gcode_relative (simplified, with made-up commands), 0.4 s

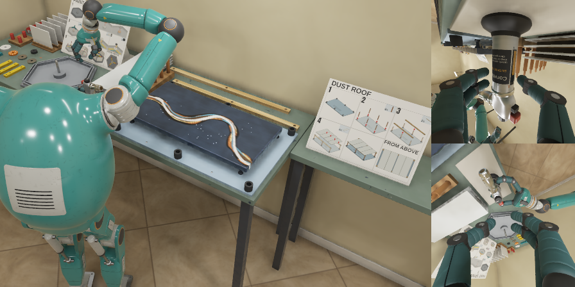R 391 -9 1156, 18 33 -93, -59 79 16, 25, tips 0 -22 145, 12 21 147, -12 21 147. L 406 17 953, 18 -98 -11, 98 18 0, 48, tips 0 33 146, 12 -32 147, -12 -32 147. Base. Camera -1077 -591 2000, 76 2 -65, 6 -100 3

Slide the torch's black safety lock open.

T2 G91 G1 X0.0 Y0.0 Z0.0 A0.0 B0.0 C0.0 S21.5
T2 M100 (thumb) 0.0 -7.1 0.1
T2 M100 (index) 0.0 5.6 0.1
T2 M100 (middle) 0.0 5.6 0.1
